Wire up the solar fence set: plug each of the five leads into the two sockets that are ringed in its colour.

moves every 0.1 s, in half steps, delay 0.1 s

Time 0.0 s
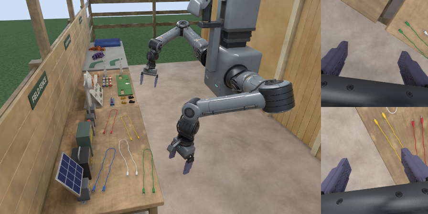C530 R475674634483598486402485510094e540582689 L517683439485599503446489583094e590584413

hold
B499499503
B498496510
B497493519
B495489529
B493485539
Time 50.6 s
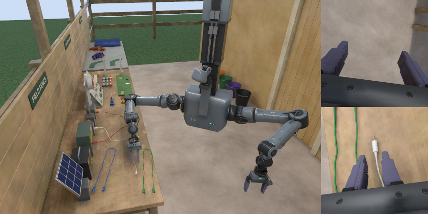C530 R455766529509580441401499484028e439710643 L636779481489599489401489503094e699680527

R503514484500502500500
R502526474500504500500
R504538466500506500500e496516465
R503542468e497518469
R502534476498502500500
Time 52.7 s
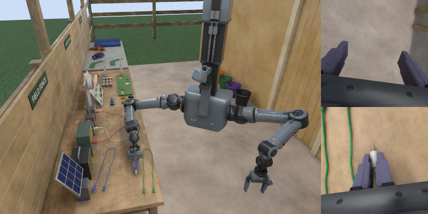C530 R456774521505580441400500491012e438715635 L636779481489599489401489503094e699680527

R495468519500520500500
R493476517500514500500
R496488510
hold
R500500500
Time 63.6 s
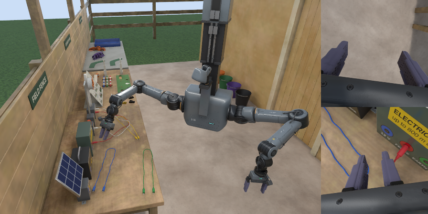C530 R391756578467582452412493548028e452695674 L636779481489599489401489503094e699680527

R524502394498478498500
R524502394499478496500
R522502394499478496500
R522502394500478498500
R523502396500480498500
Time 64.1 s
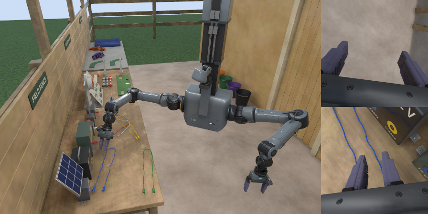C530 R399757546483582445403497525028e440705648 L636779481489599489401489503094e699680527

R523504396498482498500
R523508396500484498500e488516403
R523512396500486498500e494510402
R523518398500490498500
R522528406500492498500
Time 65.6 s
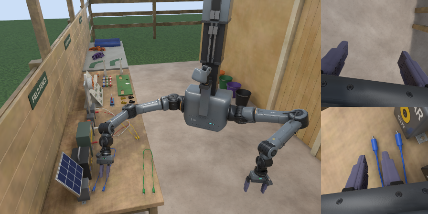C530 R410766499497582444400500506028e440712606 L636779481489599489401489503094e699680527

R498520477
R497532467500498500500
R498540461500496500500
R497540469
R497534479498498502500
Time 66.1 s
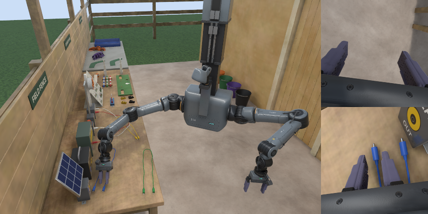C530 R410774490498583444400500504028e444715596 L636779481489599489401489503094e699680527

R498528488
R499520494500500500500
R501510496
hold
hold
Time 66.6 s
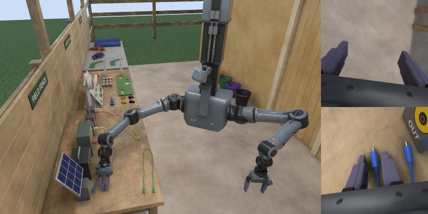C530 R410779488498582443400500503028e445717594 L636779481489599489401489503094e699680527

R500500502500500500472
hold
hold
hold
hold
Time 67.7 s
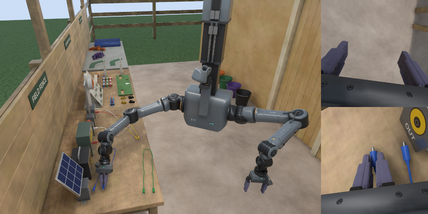C530 R410772490495582443400500509012e443715597 L636779481489599489401489503094e699680527

R494468521500520500500
R495478517500514500500
R496488510
hold
hold
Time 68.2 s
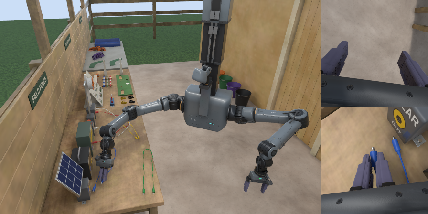C530 R409767494489582444402500519012e442713601 L636779481489599489401489503094e699680527

hold
hold
R501488516500502500500
R502472537500504500500
R500458561500514500500
R499452577500524498500
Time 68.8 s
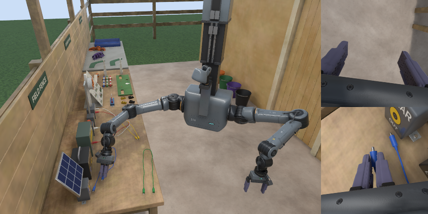C530 R409761501486582445403500525012e439712610 L636779481489599489401489503094e699680527

R496458583500530498500
R493470580500536498500
R491480580500538498500
R488488581500538498500
R487496581500538498500
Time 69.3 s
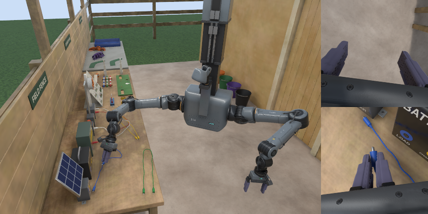C530 R407754524469582452417501555012e437709628 L636779481489599489401489503094e699680527

R487502581500536498500
R487502581498536500500
R485504581498538500500
R484504583500538498500
R485502581500538498500
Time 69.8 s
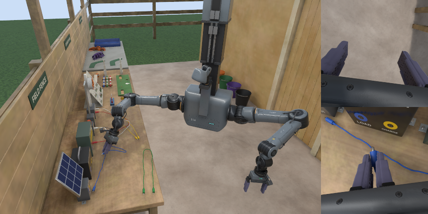C530 R402754547455582465442503581012e439706643 L636779481489599489401489503094e699680527

R483504580500538500500
R480508582500538500500
R470516580498536498500
R459528574498534500500
R446540554500526500500
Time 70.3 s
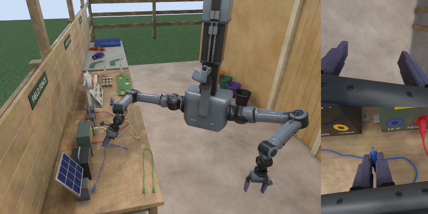C530 R394758569446582482474504596012e441703653 L636779481489599489401489503094e699680527

R442546531500514500500
R453540512500506500500
R469528505
R484514499
hold
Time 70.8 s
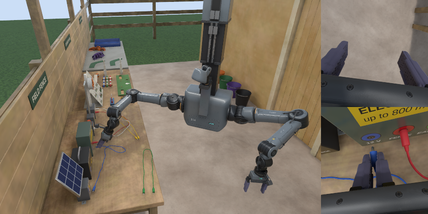C530 R384767573445582485480504598012e442704653 L636779481489599489401489503094e699680527

hold
hold
R490500498
R480500497
R477498494
R478496496500500502500
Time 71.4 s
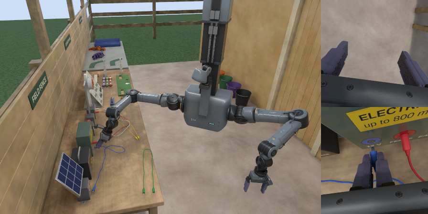C530 R381767572445582485480504598012e441705652 L636779481489599489401489503094e699680527

R480494497499500504500
R478494498499502506500
R472492497497502506500
R468490497497502506500
R470488497
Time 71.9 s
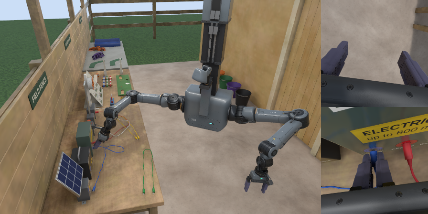C530 R377767571445582485480505598012e441705650 L637778481489599489401490503094e699680527

hold
hold
hold
R484492499499502506500
R490496498499500504500
R498498500500500500500
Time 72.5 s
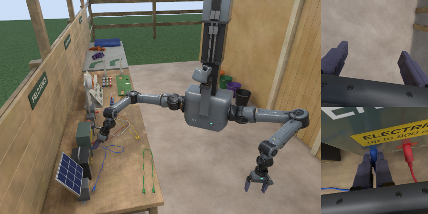C530 R377767571445582485480504598012e441705650 L637778481489599489401489503094e699680527

R504502501500500498500
hold
hold
R504502501
hold
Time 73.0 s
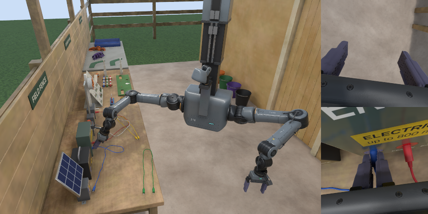C530 R377767571445582485480504598012e441705650 L636779481489599489401489503094e699680527

R504502501500500498516
hold
hold
hold
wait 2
R502498500
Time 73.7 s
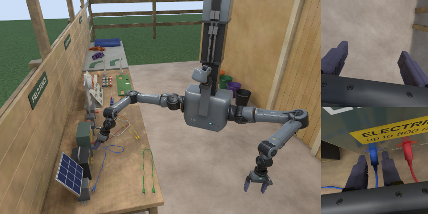C530 R378767572446583486480504598028e441705650 L636779481489599489401489503094e699680527

R512486502
R522470504
R532456501500498500500
R540446492500494500500
R539456470502484500500
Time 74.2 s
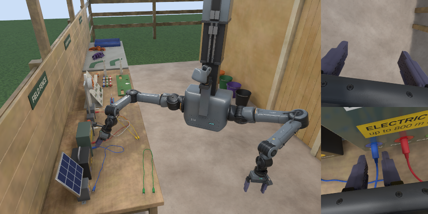C530 R384760572446582484479504598028e441704652 L636779481489599489401489503094e699680527

R534470445502472500500
R523490435502466498500
R515504434502464498500
R511510435502464500500
R511512437502466500500
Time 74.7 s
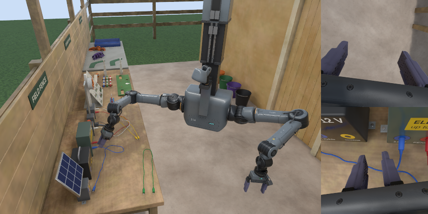C530 R391755556452583472452502588028e439706646 L636779481489599489401489503094e699680527

R513514437502466500500e493504470
R514514438502466500500e493500470
R514516438502464500500e495506469
R516520440502464500500
R520524439500468500500
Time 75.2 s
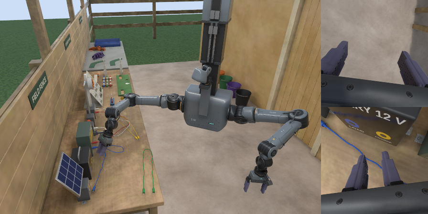C530 R395759539464584460426500567028e438708637 L636779481489599489401489503094e699680527

R522528439500472500500
R520526453500482500500
R516518466500492500500
R507510483
hold
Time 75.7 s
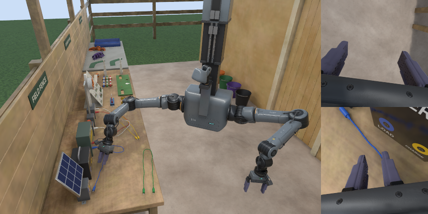C530 R400766526472584454415500552028e438711629 L636779481489599489401489503094e699680527

R500500502
hold
R498500500
R492506488500502500500
R484516477500506500500
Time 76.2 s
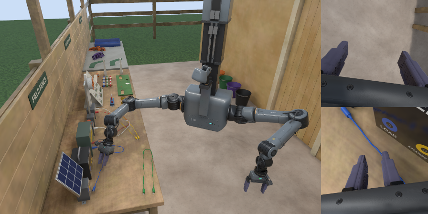C530 R400766526472584454415500553028e438711628 L636779481489599489401489503094e699680527

R477528466500512500500
R474538461500514500500
R479542468500512500500
R487540484500508502500
R495532495
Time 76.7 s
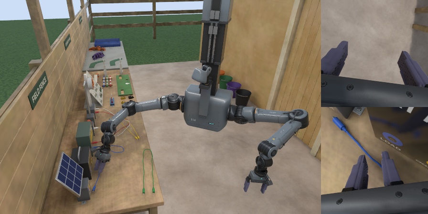C530 R394775517467584457421500561028e439716617 L636779481489599489401489503094e699680527

R500522498
R500512500
hold
hold
R500500500500500500472
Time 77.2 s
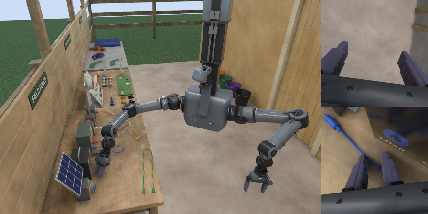C530 R394779517466584457421500562028e439717617 L636779481489599489401489503094e699680527

hold
hold
hold
hold
hold
hold
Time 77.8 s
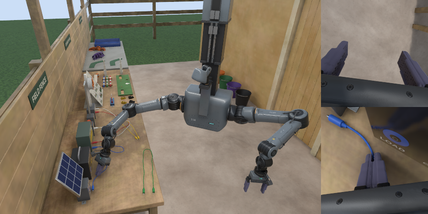C530 R394779517466584457421500562002e439717617 L636779481489599489401489503094e699680527

hold
R509492506
R522484512
R539488519
R555496525500498498500
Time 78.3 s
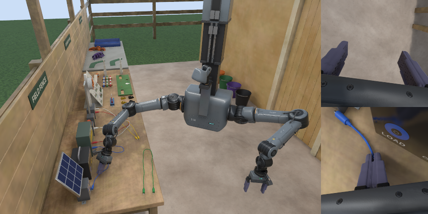C530 R399777519466584457421500562002e438716621 L636779481489599489401489503094e699680527

R560500528
R560500530500496500500
R560500528
R556502528
R541508519500498498500
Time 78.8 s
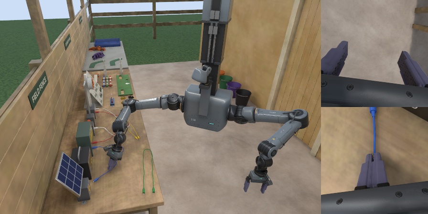C530 R415777527467584456420500560002e438714631 L636779481489599489401489503094e699680527

R525512510500498498524
R511510506
hold
hold
hold
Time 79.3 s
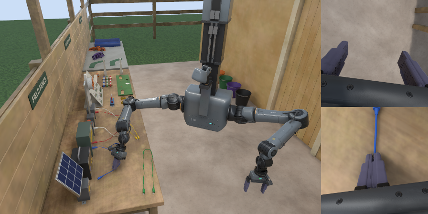C530 R418779529468584456419500559016e438714633 L636779481489599489401489503094e699680527

hold
R500496498
R500480498
R498460498500500500504
R491438490
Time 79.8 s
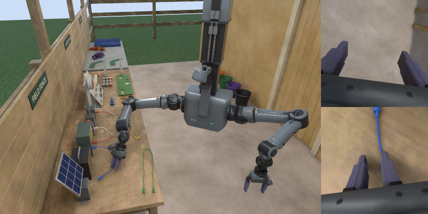C530 R418774529468584456419500559030e438713633 L636779481489599489401489503094e699680527

R483428479
R468452458
R457488440
R462506447
R475508465e502498464
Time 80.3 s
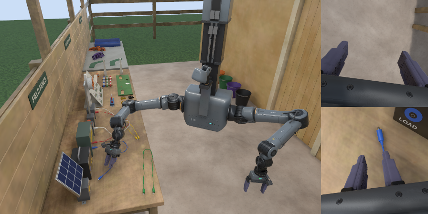C530 R410765517469584456419501559030e438713620 L636779481489599489401489503094e699680527

R486506486
R494502497500500502500
hold
hold
R487506494
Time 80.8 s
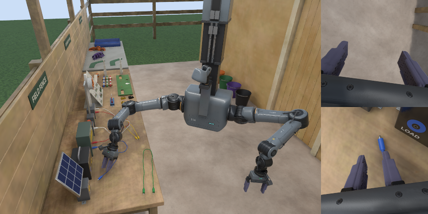C530 R408766515468584456419500559030e438713618 L636779481489599489401489503094e699680527

R474514488500498500500
R466528484500494500500
R463540482500492500500
R472544485500494500500
R487538492
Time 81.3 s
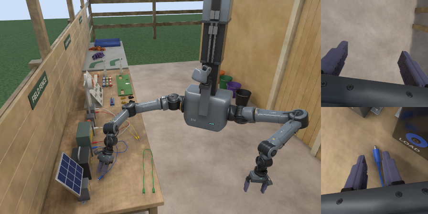C530 R400774511470584455417500555030e439715614 L636779481489599489401489503094e699680527

R494532497500498500500
R496524497
R498512500
hold
hold
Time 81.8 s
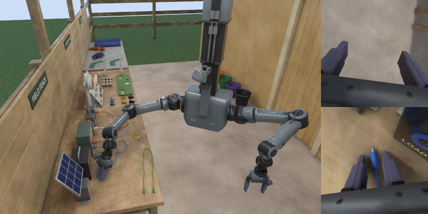C530 R399779511471584455416500554030e439717613 L636779481489599489401489503094e699680527

R500500500500500500470
hold
hold
hold
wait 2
R500496500
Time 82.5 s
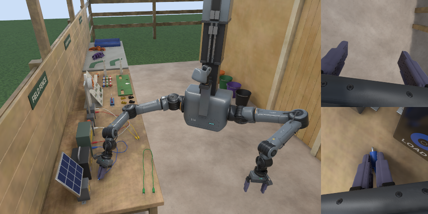C530 R399779511471584455416500554012e439717613 L636779481489599489401489503094e699680527

R502480500500502500500
R501464504500504500500
R502456512500514500500
R503456517500522500500
R505468519500520500500
